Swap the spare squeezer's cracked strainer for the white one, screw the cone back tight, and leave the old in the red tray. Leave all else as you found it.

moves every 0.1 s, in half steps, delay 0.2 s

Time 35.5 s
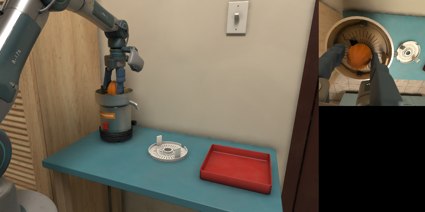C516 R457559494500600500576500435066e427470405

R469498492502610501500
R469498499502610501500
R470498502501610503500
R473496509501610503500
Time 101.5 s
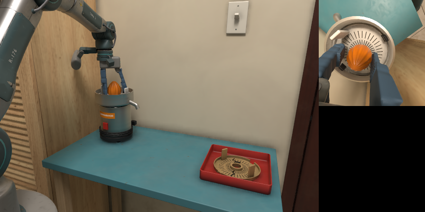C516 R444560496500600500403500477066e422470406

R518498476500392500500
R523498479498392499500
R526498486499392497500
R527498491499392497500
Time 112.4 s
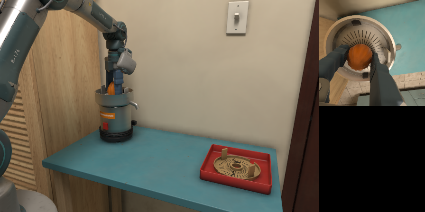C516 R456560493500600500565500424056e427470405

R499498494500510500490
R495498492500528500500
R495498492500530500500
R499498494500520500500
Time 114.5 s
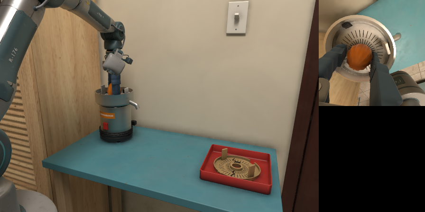C516 R454560492500600500539500408069e426469404

R499490497
R502476494
R499452490503498499500
R497426486504496498500
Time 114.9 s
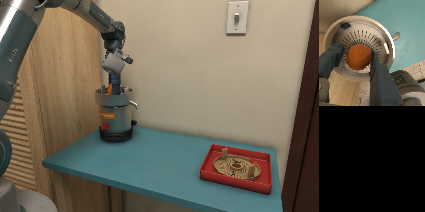C516 R455560491500600500538500407069e426469404

R492412471513488494521
R485414450526474488500
R480420430536464485500
R478424427536464481500
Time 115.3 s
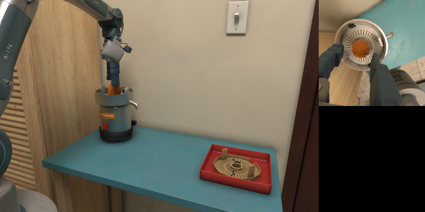C516 R454544487502600508544506410072e421460389

R483440441531470482500
R487458461520480487500
R492478478510490492500
R497490491502496497500
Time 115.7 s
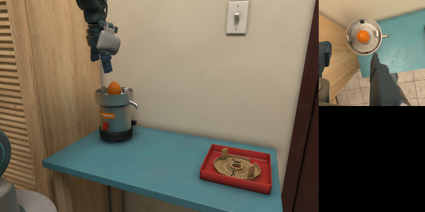C516 R450531475509594532564519426090e414452366

hold
hold
hold
hold
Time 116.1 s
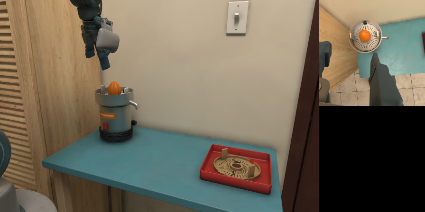C516 R449529472511593536568520430090e412451360

hold
hold
hold
hold
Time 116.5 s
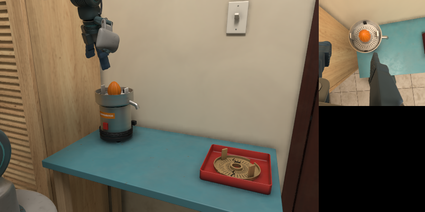C516 R449529472511593536568519430090e412451360

hold
hold
hold
hold
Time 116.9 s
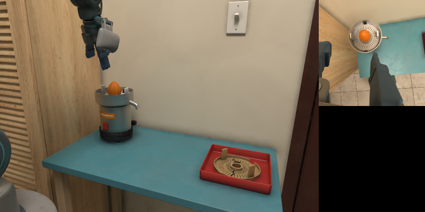C516 R449529472511593536568519429090e412451360

done
